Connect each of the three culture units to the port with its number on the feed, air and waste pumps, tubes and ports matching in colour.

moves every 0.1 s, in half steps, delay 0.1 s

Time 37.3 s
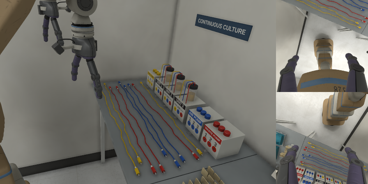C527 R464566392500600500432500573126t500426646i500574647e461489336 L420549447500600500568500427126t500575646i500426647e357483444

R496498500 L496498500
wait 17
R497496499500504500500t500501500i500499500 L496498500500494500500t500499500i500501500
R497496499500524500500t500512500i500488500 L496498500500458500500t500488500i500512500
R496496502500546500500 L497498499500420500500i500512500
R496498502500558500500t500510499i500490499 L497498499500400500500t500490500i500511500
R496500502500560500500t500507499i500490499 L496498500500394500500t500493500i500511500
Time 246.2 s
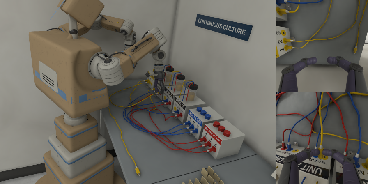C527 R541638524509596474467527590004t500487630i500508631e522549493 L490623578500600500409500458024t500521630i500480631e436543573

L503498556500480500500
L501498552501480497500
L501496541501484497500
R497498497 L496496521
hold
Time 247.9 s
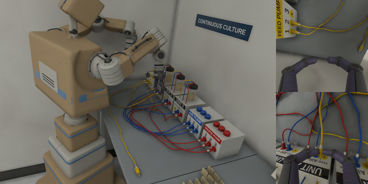C527 R542638525509596474467528590004t500487630i500508631e522549493 L491623592501600500417500444024t500521630i500480631e438547573

R504536505500498500500
R505542506
R510534507
R514520507
R518506505
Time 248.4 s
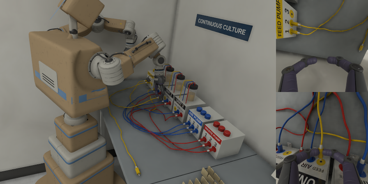C527 R543647526509596474466528590004t500487630i500508631e522556496 L491623592501600500417500444024t500521630i500480631e438547573

R515500504
R512498503
R510496502
R512496503
R515496504
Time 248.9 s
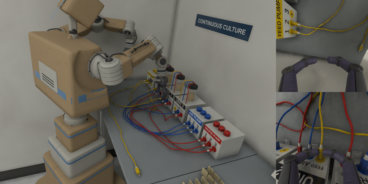C527 R547648527509596474466528590005t500486630i500508631e520559498 L491623592501600500417501444024t500521630i500480631e438547573

R515496504
R515496504t500524480i500466465
R518496505
R512496503
R512496503
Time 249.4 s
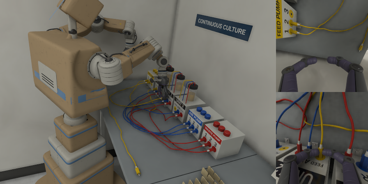C527 R548648528509596474466528590005t500486630i500507631e518561500 L491623592501600500417500444024t500521630i500480631e438548573

R515496504
hold
hold
R504496498
R494496496
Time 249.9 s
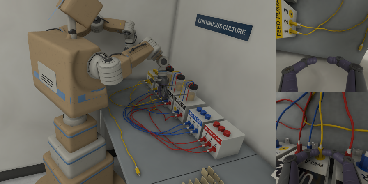C527 R549648528509596474466528590005t500486630i500507631e518562500 L491623591501600500417501444024t500521630i500480631e438548572

R492496497
hold
hold
hold
Rt500519486i500471475
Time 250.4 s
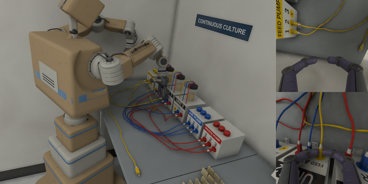C527 R548648528510596474466528590005t500486630i500507631e520560499 L492623592500600500417500444024t500521630i500480631e438547573

Rt500507496i500488493
Rt500499500i500501500
Rt500497500i500503500
Rt500495499i500505500
Rt500490500i500515499
Rt500491499i500512499
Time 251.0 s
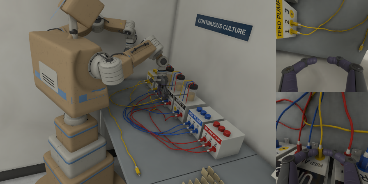C527 R548648528510596474466527590013t500481630i500511632e520560499 L491623592501600500417500444024t500521630i500480631e438547573

Rt500499500
Rt500504500i500507501
Ri500507501
R496496500
R492480501i500507502
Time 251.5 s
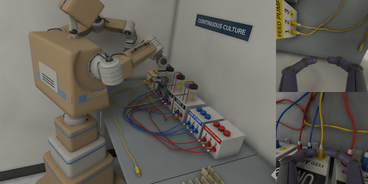C527 R548648528509596475466527590022t500479630i500517629e520560498 L491623592500600500417500444024t500521630i500480631e438547573

R487464501499502498500i500507502
R483450488500510500500
R482452469503520501500i500499500
R486464445505530502500i500497500e548456441
R488480431507536501500i500496500e560466425
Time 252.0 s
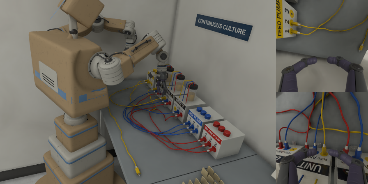C527 R545639525507597475474526593027t500479630i500523631e522553495 L491623592501600500417500444024t500521630i500480631e438547573

R490490423507538501500e558472419
R490494425507538501500e551480418
R489496426507538501500e546488418
R487498427507538501500e544498417
R489498428507538501500
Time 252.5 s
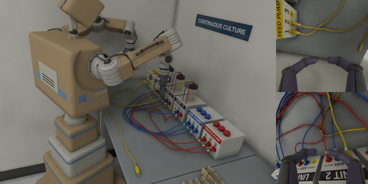C527 R543638507500598481506519598024t500479630i500520631e537545473 L491623592500600500417500444024t500521630i500480631e438547573

R489498428507538501500
R490496430506538499500
R488496431505538498500
R488498429505538498500
R489498428507538497500
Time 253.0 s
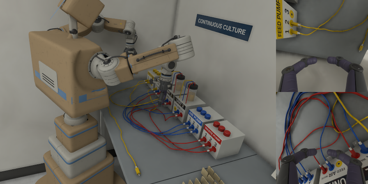C527 R541638489496599489539512591024t500479630i500520631e545547449 L492623592500600500417500444024t500521630i500480631e438547573

R489498426507538497500
R488502429505538496500
R488508429505538496500e492522418
R488516431505536496500e488528420
R488524431505536496500e485536419
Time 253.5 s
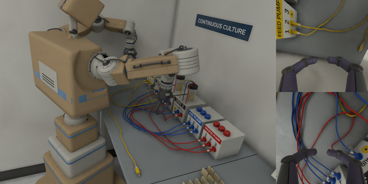C527 R539639471497600497567504574024t500479630i500520631e545552425 L491623592500600500417500444024t500521630i500480631e438547573

R489530432504536494500
R491526445502530495500
R492518462501520497500
R495508480499510498500
R497500493
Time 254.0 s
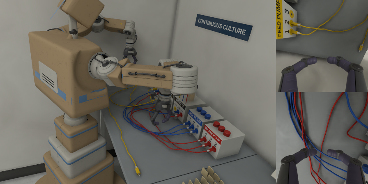C527 R538646457500600500584500555024t500479630i500520631e541561408 L491623591500600500417500444024t500521630i500480631e438548573

hold
hold
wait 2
R496496502
R497496503
hold
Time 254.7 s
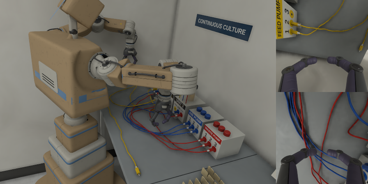C527 R538646457500600500584500554024t500479630i500520631e541562407 L491623591500600500417500444024t500521630i500480631e438548573

hold
hold
B497499497
B487494487
B472488474
B459483461
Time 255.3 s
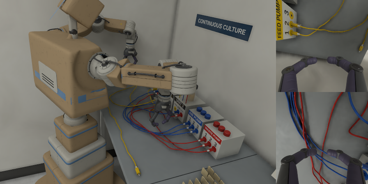C527 R537646454500600499585500553024t500479630i500520631e539562404 L492623590500600500416500446024t500520630i500480631e438547571

B450480452
B444477446
B445477447
B448479450
B457483459
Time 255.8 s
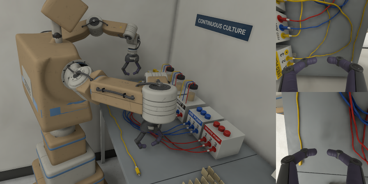C527 R519646411500600500592500539024t500479630i500520631e513562362 L497623552500600500408500460024t500520630i500480631e441547543

B471488472
B486494487
hold
hold
hold
